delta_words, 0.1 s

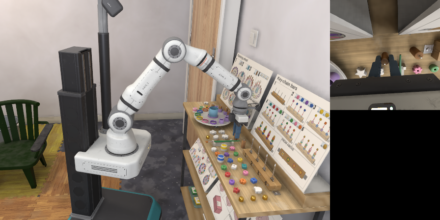R 366 625 1124, 0 100 0, 12 0 -99, 17. Base. Camera 655, 1 41 91, 100 -2 0

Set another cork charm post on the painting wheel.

R up 3 tipaway 0 close 3 B500500500
